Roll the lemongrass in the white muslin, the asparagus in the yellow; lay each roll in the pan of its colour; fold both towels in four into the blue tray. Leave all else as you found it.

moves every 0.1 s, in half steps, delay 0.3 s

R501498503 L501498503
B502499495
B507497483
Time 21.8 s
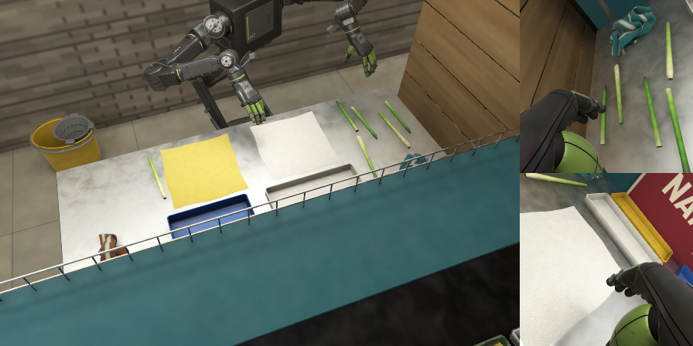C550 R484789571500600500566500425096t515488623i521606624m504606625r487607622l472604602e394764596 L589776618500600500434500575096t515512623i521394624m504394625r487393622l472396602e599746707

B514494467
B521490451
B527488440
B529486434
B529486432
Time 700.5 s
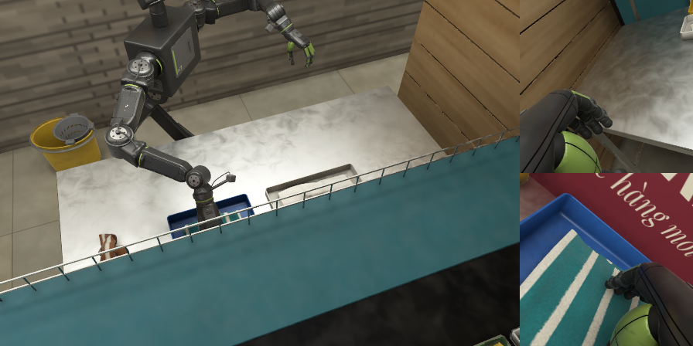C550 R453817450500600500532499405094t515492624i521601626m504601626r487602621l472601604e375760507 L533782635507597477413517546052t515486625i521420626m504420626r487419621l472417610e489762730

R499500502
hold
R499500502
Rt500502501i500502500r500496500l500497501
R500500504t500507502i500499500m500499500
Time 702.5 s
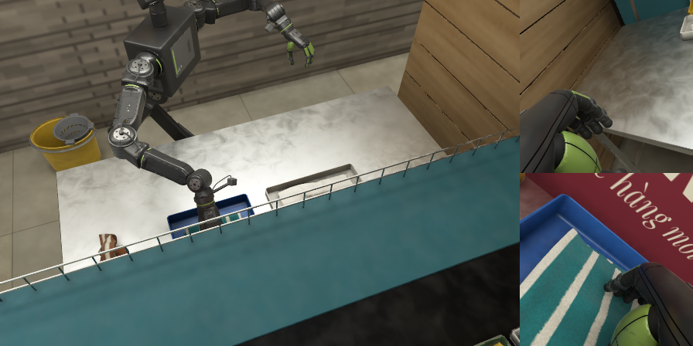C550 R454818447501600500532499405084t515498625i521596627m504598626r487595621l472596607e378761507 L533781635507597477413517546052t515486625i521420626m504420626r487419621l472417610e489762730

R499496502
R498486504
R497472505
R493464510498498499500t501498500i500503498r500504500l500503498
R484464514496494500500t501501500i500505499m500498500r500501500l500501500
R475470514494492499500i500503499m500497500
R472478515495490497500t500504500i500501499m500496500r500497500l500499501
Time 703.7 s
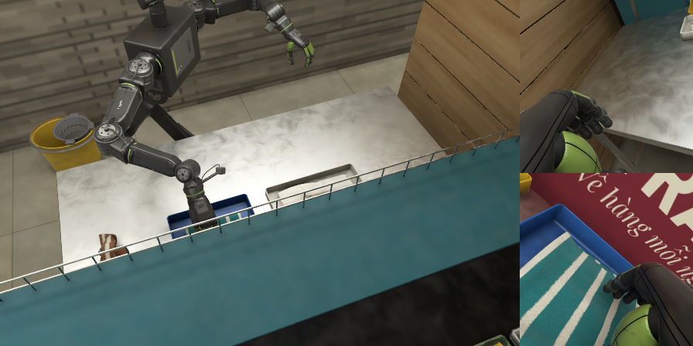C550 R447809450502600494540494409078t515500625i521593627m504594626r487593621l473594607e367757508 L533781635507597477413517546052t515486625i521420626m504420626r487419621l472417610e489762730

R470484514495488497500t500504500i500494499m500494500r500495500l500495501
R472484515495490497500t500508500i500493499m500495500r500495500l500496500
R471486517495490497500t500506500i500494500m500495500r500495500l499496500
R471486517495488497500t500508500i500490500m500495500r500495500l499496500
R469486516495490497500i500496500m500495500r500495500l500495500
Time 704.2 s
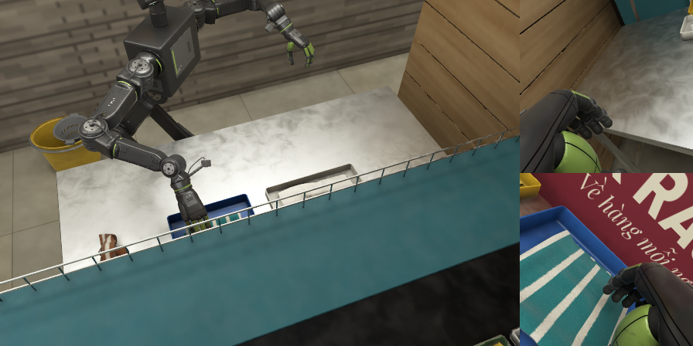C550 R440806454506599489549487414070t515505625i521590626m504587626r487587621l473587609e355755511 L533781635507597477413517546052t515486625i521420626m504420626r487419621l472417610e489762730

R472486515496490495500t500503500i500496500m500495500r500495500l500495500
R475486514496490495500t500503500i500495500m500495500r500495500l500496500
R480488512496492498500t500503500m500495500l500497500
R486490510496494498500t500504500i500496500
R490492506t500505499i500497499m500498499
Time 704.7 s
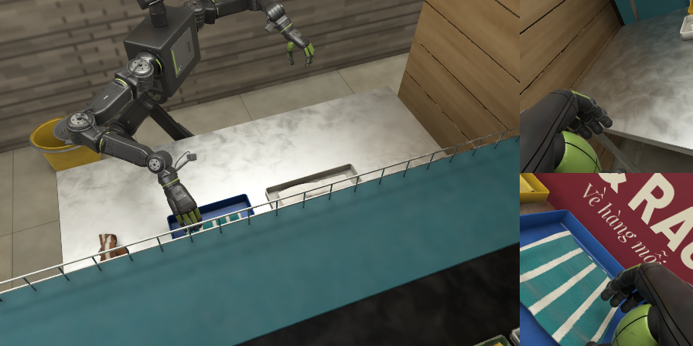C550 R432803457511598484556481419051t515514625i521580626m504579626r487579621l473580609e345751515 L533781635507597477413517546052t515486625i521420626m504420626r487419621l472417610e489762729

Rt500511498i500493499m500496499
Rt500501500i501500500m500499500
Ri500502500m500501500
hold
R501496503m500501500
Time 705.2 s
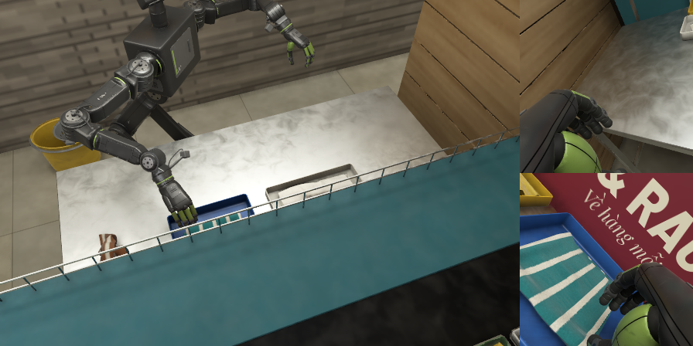C550 R430802458512598483559479422035t515523624i521572625m504573625r488576621l473578609e340750518 L533781635507597477413517546052t515486625i521420626m504420626r487419621l472417610e489762729

R503496504 B500500499
R507498504500498500500 B500500497
R509498505 B500500496
R511498506500498500500 B500500495
R514496507 B500500495
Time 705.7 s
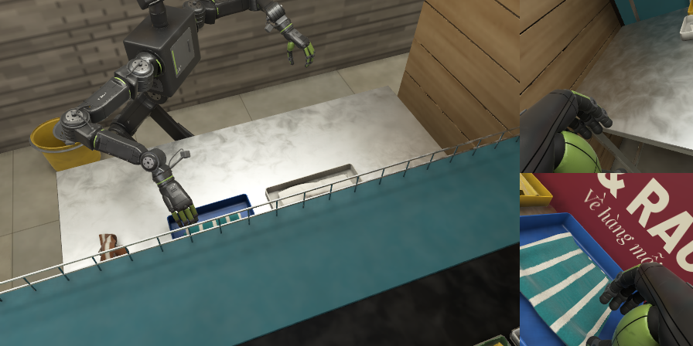C550 R430802458512598483559479422041t515519624i521575625m504575625r488576621l473578609e340750518 L533781635507597477413517546052t515486625i521420626m504420626r487419621l472417610e489762729

R519496507500498500500 B500499493
R521496507498496499500 B500499492
R521498507498496499500 B500500491
R525498508500496500500 B500500490
R528496510500496500500 B500499489
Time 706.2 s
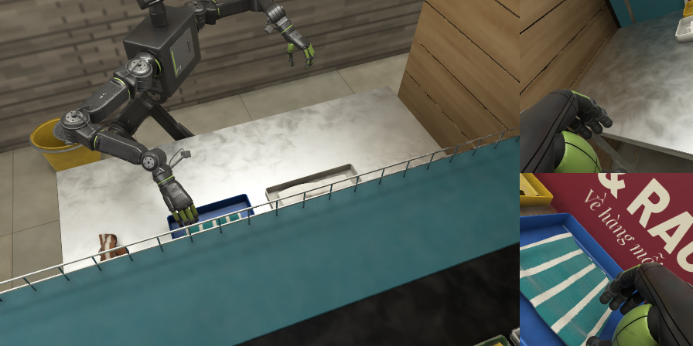C550 R430801458512598483559479422041t515519624i521575625m504575625r488576621l473578609e340751517 L533781632507597477414517548052t515486625i521420626m504420626r487419621l472417610e491762727

R530496511500494500500 B500499488
R533498510500494500500 B500500487
R535498511500494500500 B500500486
R538496513500494500500 B500499485
R540496514500494500500 B500499484
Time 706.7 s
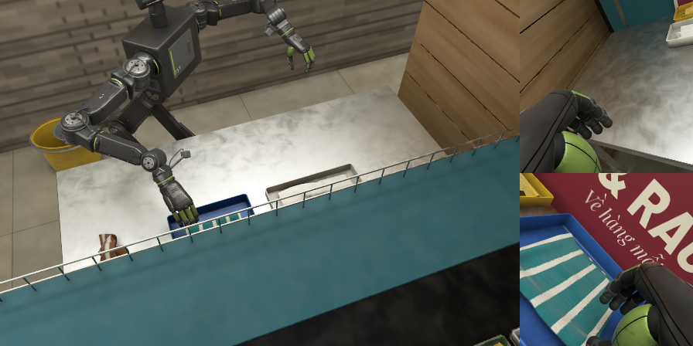C550 R430802458512598483559479422041t515519624i521575625m504575625r488576621l473578609e340752516 L532781626506597476416517551052t515486625i521420626m504420626r487419621l472417610e494762723

R541498512498494499500 B499499483
R544498514498492499500 B499499482
R546496515500492500500 B500499481
R549496514500492500500 B500499481
R553496516500492500500 B500499480
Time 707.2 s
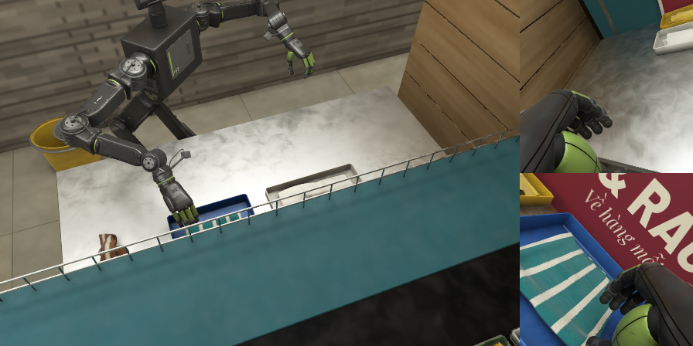C550 R430802458512598483559479422041t515519624i521575625m504575625r488576621l473578609e339754516 L531782617504597476419517556052t515486625i521420626m504420626r487419621l472417610e498762717

R553496516500492500500 B500499480
R553496516498492499500 B500499479
R554498517498492499500 B500499478
R556498518501492498500e540500485 B500499477
R559496517501490498500e541500486 B500499477
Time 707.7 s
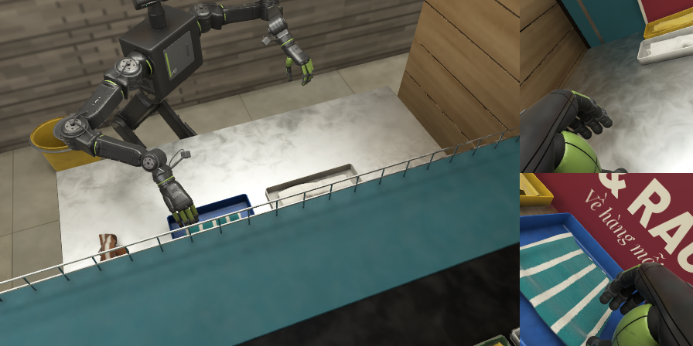C550 R430802458512598483559479422041t515519624i521575625m504575625r488576621l473578609e339757515 L528782606502597476424517562052t515486625i521420626m504420626r487419621l472417610e503762708

R559496517500490500500 B500499477
R560498520500490500500 B500499476
R562496519500490500500 B499499476
R562498519498490499500 B499499476
R562498519498490499500 B500499475
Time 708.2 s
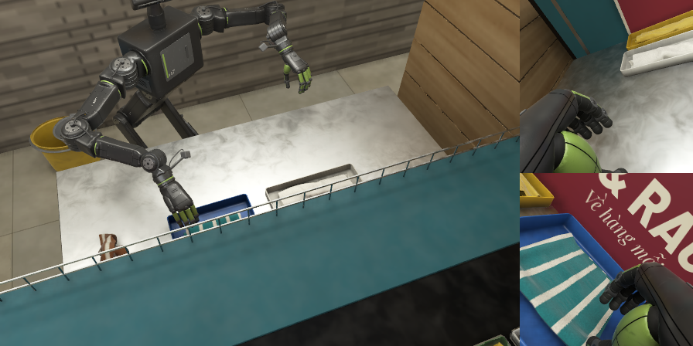C550 R430802458512598483559479422041t515519624i521575625m504575625r488576621l473578609e339758515 L525782594500597476429517569052t515486625i521420626m504420626r487419621l472417610e508762698

R562498519500490500500 B500499475
R563498517500490500500 B500499475
R564498520500490500500 B500499475
R564496520500490500500 B500499474
R564496520500490500500 B500499475
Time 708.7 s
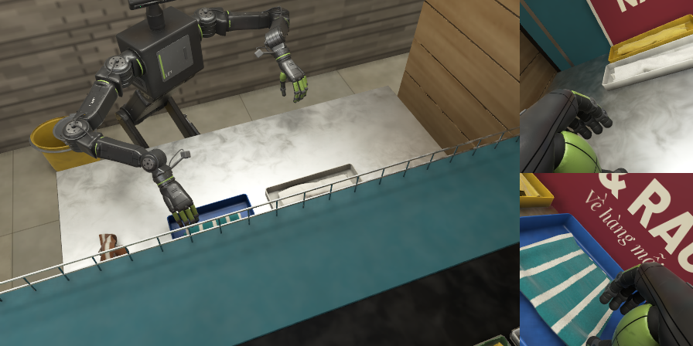C550 R430802458512598483559479422041t515519624i521575625m504575625r488576621l473578609e339760516 L520781582498597476436517575052t515486625i521420626m504420626r487419621l472417610e513762687

R562496519498490499500 B500499475
R564498520498490499500 B500499475
R564498520500490500500 B499499475
R562496519500490500500 B499499475
R562496519498490499500 B500499475
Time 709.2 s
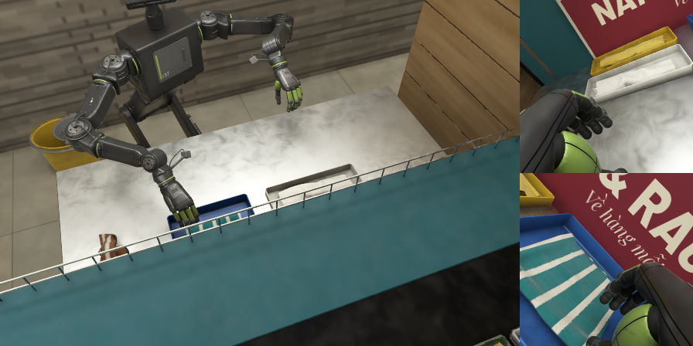C550 R431802458512598483559479422041t515519624i521575625m504575625r488576621l473578609e340762518 L513781569496597476443517581052t515486625i521420626m504420626r487419621l472417610e516762675

R561498518498490499500 B500499475
R561500516500490500500 B500499476
R561498518501490498500 B500499476
R560496520501492498500 B500499477
R556498518500492500500 B500499477
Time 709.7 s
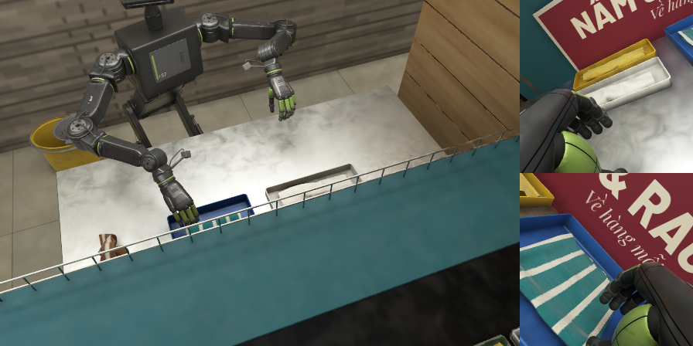C550 R430802458512598483559479422041t515519624i521575625m504575625r488576621l473578609e341762521 L505782557493597477452517586052t515486625i521420626m504420626r487419621l472417610e519762660

R554498517500490500500 B500499478
R553496516498490499500 B500499478
R553496516498492499500 B500499479
R551498515500492500500 B500499480
R549498514500492500500 B499499481
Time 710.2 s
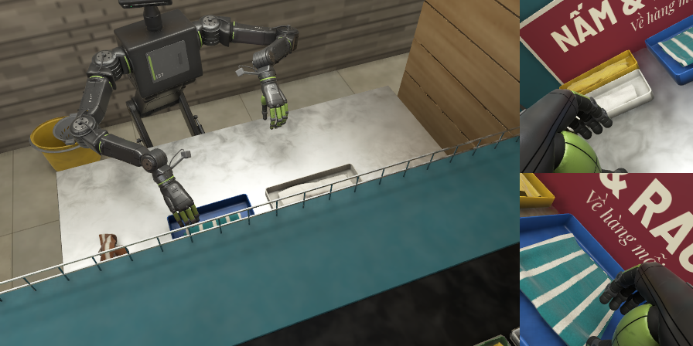C550 R431802458512598483559479422041t515519624i521575625m504575625r488576621l473578609e343763523 L498782548492597477459517589052t515486625i521420626m504420626r487419621l472417610e520762651

R545498512500494500500 B499499482
R544496514500494500500 B500499482
R543496513498494499500 B500499482
R539498511498494499500 B500499484
R536500512500494500500 B500499485
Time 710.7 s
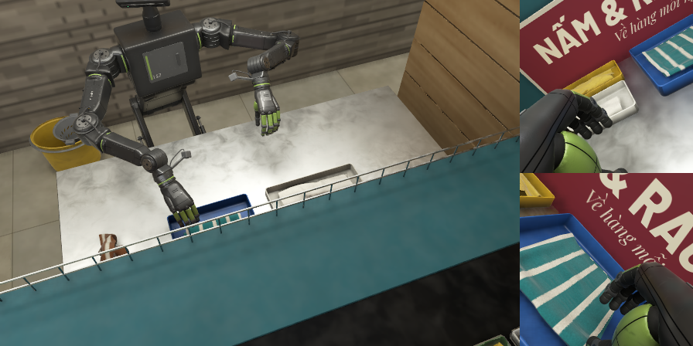C550 R431802458512598483559479422041t515519624i521575625m504575625r488576621l473578609e345762526 L490781540490597478465517592052t515486625i521420626m504420626r487419621l472417610e520762641

R536498512500494500500 B500500485
R533498510500494500500 B500500486
R528496510501494498500 B500499488
R528496510501494498500 B500499489
R523498508 B500500489
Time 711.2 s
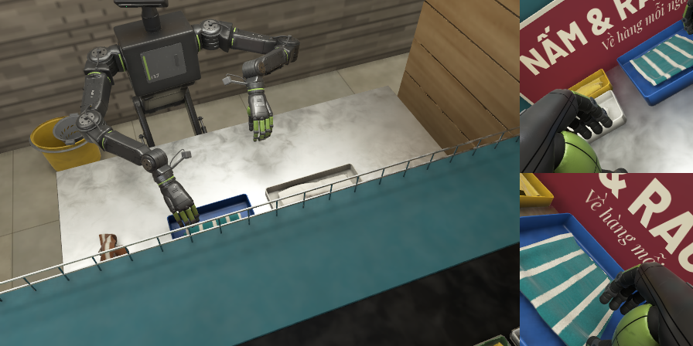C550 R430802458512598483559479422041t515519624i521575625m504575625r488576621l473578609e347762529 L484782534488597479472517594052t515486625i521420626m504420626r487419621l472417610e519762631

R522498509498496499500 B500500490
R519498507 B500499492
R517498507500498500500 B500499493
R513496505500498500500 B500500494
R509496505500498500500 B500500495
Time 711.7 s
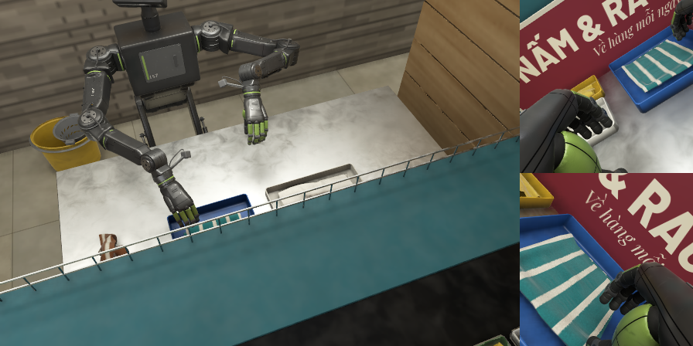C550 R430802458512598483559479422041t515519624i521575625m504575625r488576621l473578609e348762531 L480782530488597479475517595052t515486625i521420626m504420626r487419621l472417610e519762627

R508498506 B500500496
R504498505 B500500497
R501498503
R499496502500498500500
hold
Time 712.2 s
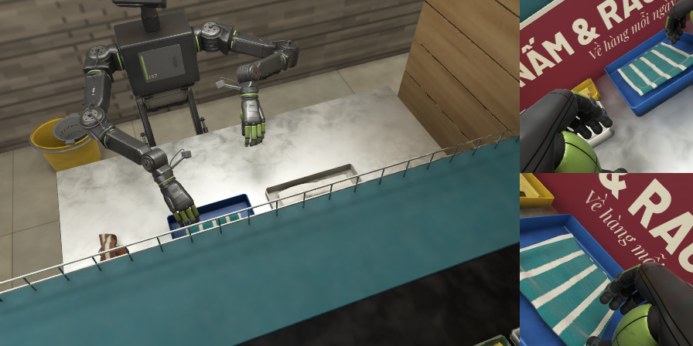C550 R431802458512598483559479422041t515519624i521575625m504575625r488576621l473578609e349762532 L477782528487597479477517596052t515486625i521420626m504420626r487419621l472417610e518762624

hold
L496498498
L494502486501502498500
L489506469502504496500t500498500i500501500m500501500r500501500l500501500
R497500501 L482510452501506494500t500499500
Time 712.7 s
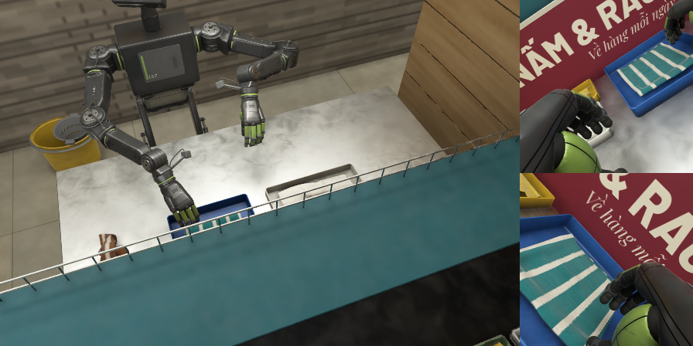C550 R431801458512598483559479422041t515519624i521575625m504575625r488576621l473578609e349762532 L477782528487597479477517596052t515486625i521420626m504420626r487419621l472417610e518762624

L477514441502506492500r500502500l500502500
R497500501502500501500 L476516429502508492500t500494499i500503499m500502499
L475516422502508492500t500499500i500501500m500501500r500502500l500502500
L474518421501508489500t500493499i500504500m500503500
R498498504 L474518421501508489500t499500500i500502500r500502500l500502500
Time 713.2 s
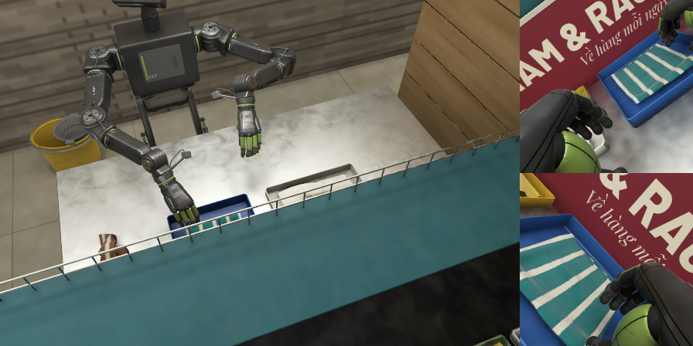C550 R431802458512598483559479422041t515519624i521575625m504575625r488576621l473578609e349762532 L474785516491598482482516597050t515485625i521421625m504421626r487421621l472419610e515763614

R496500503502502501500 L474518421500508491500t500494500i500503500
R497502501504502502500 L476520420500510491500t500501500i499500500r500502500
R500504500504500502500 L481526420500508491500i500500501m500501500l500501500
R500506500504500502500 L487532421501508494500i500499500
R497506501504500502500 L491540426502508496500
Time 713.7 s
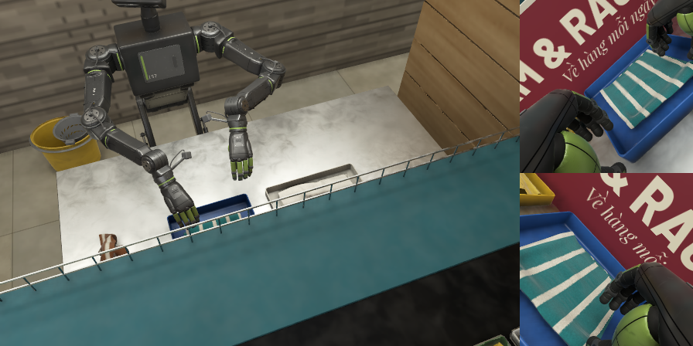C550 R430802458511598485559481421041t515519624i521575625m504575625r488576621l473578609e350762532 L468790495497599484491515598040t515479624i521425625m504424625r487423622l472421610e503763595

R499508502504500502500 L496544430501506498500
R500516500504500505500 L501548437500504500500
R500526500504500505500 L502550449500504500500i500501500
R499534502 L501550471
R498538504 L500546491500502500500
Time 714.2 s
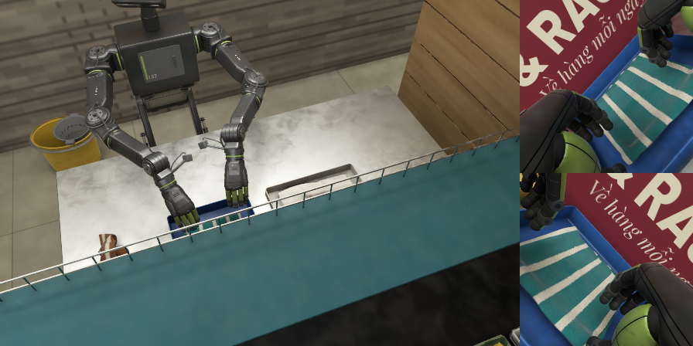C550 R431805457509599488559485421041t515519624i521575625m504575625r488576621l473578609e353762533 L465801474500599487499513599042t515481624i521424625m504425625r487424622l472422610e485764580

R498534504 L501540503500500500500
R500526504 L500532504
R500522504 L500526504
R498516504 L500518504
R498506504 L498510504
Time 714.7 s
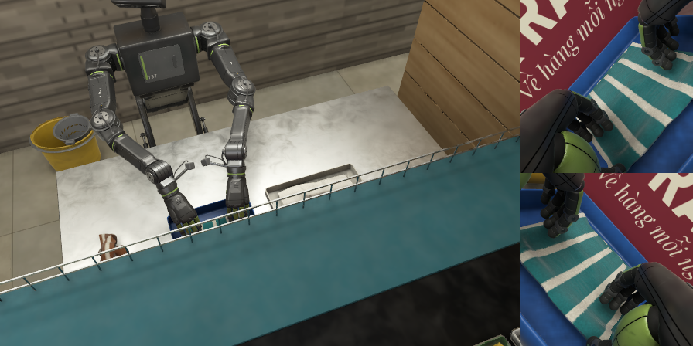C550 R431814457507599490560488421041t515519624i521575625m504575625r488576621l473578609e357766534 L466814468500599488501512599042t515481624i521425625m504425625r487424622l472422610e473767574

hold
hold
hold
hold
hold
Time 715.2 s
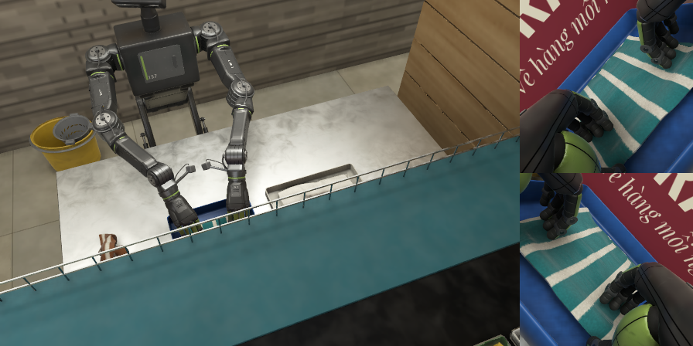C550 R431818457507599490560488421041t515519624i521575625m504575625r488576621l473578609e358767534 L466818468500599488500512599042t515481624i521425625m504425625r487424622l472422610e472769574

R497498505 L501496507
hold
hold
L497498505
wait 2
R498500504 L498500504
R498504504 L497504505
hold
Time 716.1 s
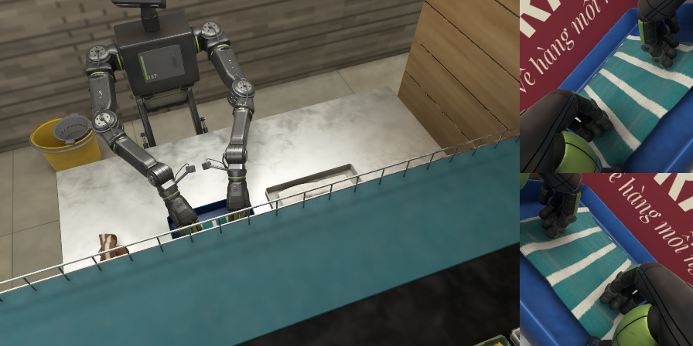C550 R430818457507599490560488421041t515519624i521575625m504575625r488576621l473578609e357768534 L466818468500599488500512599042t515481624i521425625m504425625r487424622l472422610e473769574

R500502504502502501500
Rt500499500
R498502504500500500500
hold
Lt500501501
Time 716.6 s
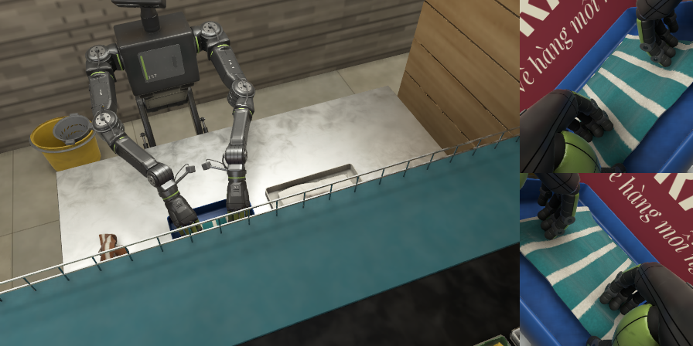C550 R430818457507599490559488420041t515519624i521575625m504575625r488576621l473578609e358768535 L466818469500599488500512599041t515481624i521425625m504425625r487424622l472422610e473770575

Rt501498500
hold
L498500504
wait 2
Lt500502500
R498502504
Rt501497501
hold
Lt500502499
hold
Rt501499500i500501500r500496500l500496500 Lt500501500r500504500l500504500
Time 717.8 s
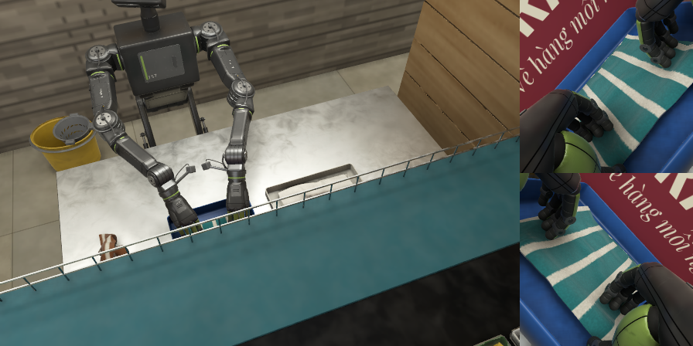C550 R431818457507599491559488420041t515519624i521575625m504575625r488576621l473578609e358768535 L466818468500599488500512599042t515481625i521425625m504425625r487424622l472422610e473770574

Rt501507499i500497500m500498500r500494500l500495500 L501500503t501489499i500505499m500503499r500506500l500506500
R498502504t502517497i500492499m500496499 Lt502478496i500511498m500506499
Rt502526493i500487498m500493498l500498500 Lt503469491i500515497m500508498
Rt499495501i500501501m500499501r500502500l500502500 Lt501481494m500507499r500503500l500504500
R498498504t499485503m500502501 L498498504t500496500i500505500m500505500r500505500l500506500
Rt499482503i500507501 Lt499506504i500501501r500506500l500506500
R498502504t499489501i500502500 Lt499508504r500505500l501505500
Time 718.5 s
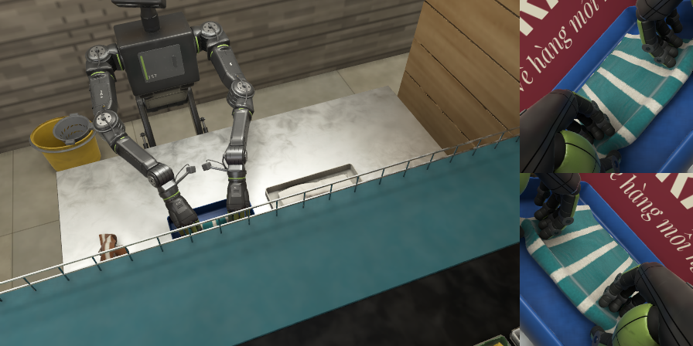C550 R431819457507599491559488420019t516535621i521567624m504571624r488570621l473573609e358768535 L466819468500599488500512599013t517461620i521435623m504430624r487430622l472428610e473770574

Rt499492501 Lm500502500r500505500l501504500
Rt499493501 L500500504t499505502i500500501m500501501l500503500
R495502504 Lt499504501i500499501
Rt500494501 L500500504r500502500l500502500
Rt500497501r500496500l500496500 Lm500501500
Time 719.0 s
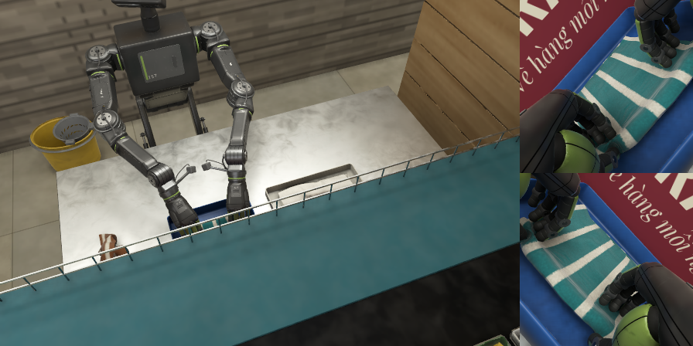C550 R431818457507599490559488420036t515522624i521573625m504573625r487573621l473575609e359768535 L466819468500599488500512599011t516463622i521438624m504436624r487438622l473436610e472770574

Rt500507499i500496499m500498500r500495500l500494500 Lt500503500i500498500m500499500r500499500l500499500
Rt501519496i500490498m500496499 Lt500507501i500495500m500496500r500493500l500493500
Rt502529491i500485496m500492498r500497500 Lt500509501i500493500m500494500r500491500l501492500
Rt502522493m500493498r500497500l500497500 Lt500509501i500494500r500491500l500492500
Rt500504500i500496500m500496500r500496500l500496500 Lt500509501l500495500
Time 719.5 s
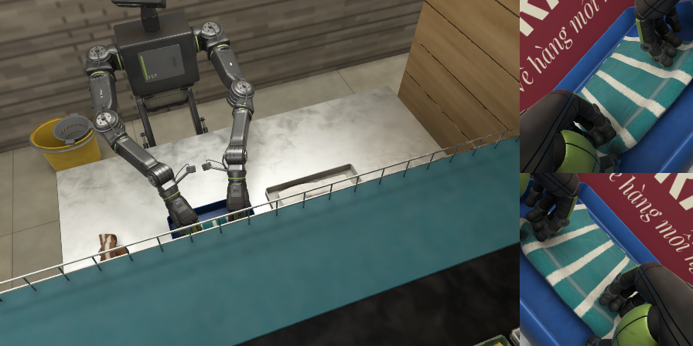C550 R431818457507599491559488420036t515521624i521572625m504572625r488570621l473571609e358768535 L466819468500599488500512599016t515467623i521437625m504436625r487441622l472439610e473770574

Rt499491504i500501502r500495500l500495500 Lt500509501
R498500504t499490504m500500501r500496500l500496500 Lt500508501
Rm500499501r500496500l500496500 Lt499508501
Rt500495502i500501501
Rm500500501r500498500
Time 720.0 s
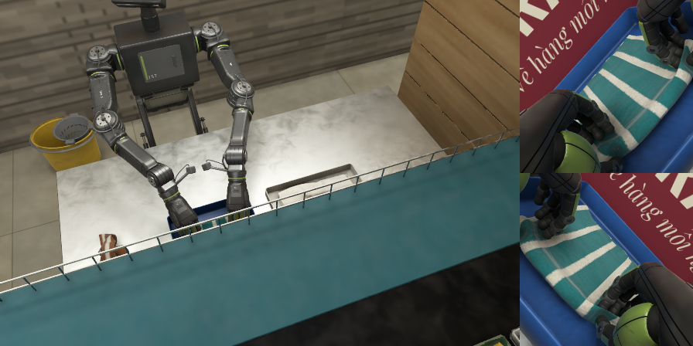C550 R430819457507599490559488420009t516539621i521561624m504565624r488563621l473565609e358768535 L466819468500599488500512599030t515474624i521430625m504430625r487429622l473428610e473770574

R500502504t500497501l500499500 L500502504t499506501
Rr500499500 Lt500500501i500503500m500503500r500503500l500502500
Rt500497501i500502500r500501500l500501500 Lt500494499i500502500m500501500r500505500l500504500
R498502504t500494501i500504500m500502500r500505500l500506500 L500502504t501482496i500507499m500504499l500504500
Rt500493501i500505500m500504500r500508500l500508500 Lt503471491i499512497m500507498r500504500l500504500
Rt499492501m500504501 L499498502i499512497m500507498r500503500l500503500
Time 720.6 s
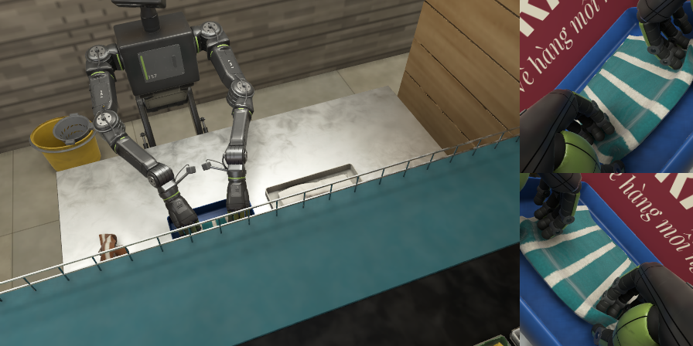C550 R430819457507599490559488420014t515534623i521562625m504564625r488559621l473561609e358768535 L466819468500599488500512599031t515477624i521432625m504432625r487431622l472429610e472770574

Rt499492501 Lt501493498i500506499r500504500l500504500
R497502505t499492501m500502501 L498498504t499504502i500502500m500501501r500504500l500504500
R497502505t499492502 Lt499509503i500499501m500500501l500504500
L498500504t499508503r500503500
Rt500493501 Lt499506502l500502500
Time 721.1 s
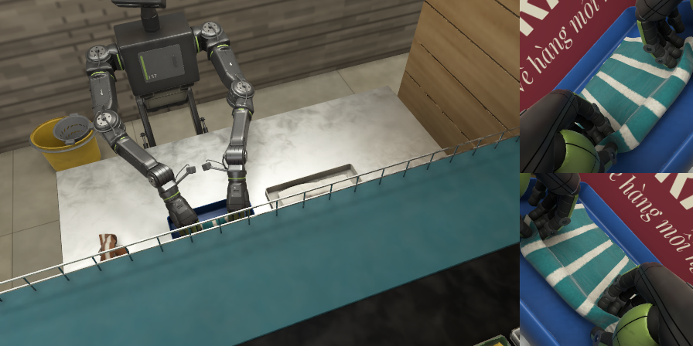C550 R431819457507599490559488420023t515530623i521567625m504567625r487567622l473569609e358768535 L466819468500599488500512599004t517457620i521439624m504437623r487438622l472435610e472770574

Rt500493501 L498500504i500499501m500500501
R498502504m500499500 Lt499503501
Rt500497501r500497500l500497500
Rt501507498i500497499m500498499r500495500l500495500 Lt500504501i500499500r500499500l500499500
Rt502518495i500491498m500495498 Lt500504501i500498500m500498500r500496500l500496500
R498502504t503528490i499486496m500493497 Lt500505501r500494500l500494500
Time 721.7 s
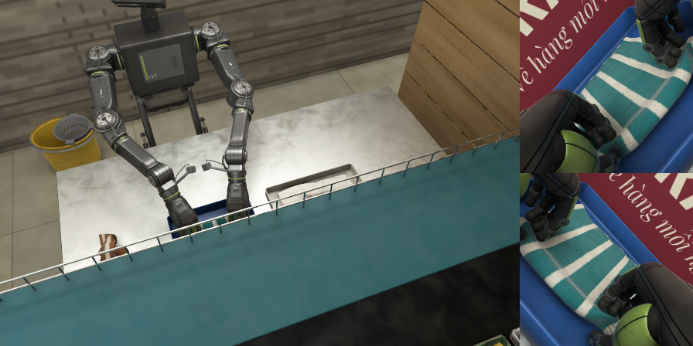C550 R431818457507599491559488420027t515526624i521567625m504567625r487567622l473569609e358768535 L466819468500599488500512599013t515466623i521438625m504438625r487441622l472439610e472770574

Rt502524491i499488496m500493498r500498500 Lt500505501m500498500
Rt500508498i500495499m500496500r500498500l500498500 Lt500506501
R498500504t499501500i500497500m500498501r500497500l500497500 Lt500506501
Rt499498501i500497500r500497500l500496500 Lt500507501
R498502504t499496502i500498500r500497500 Lt500507502
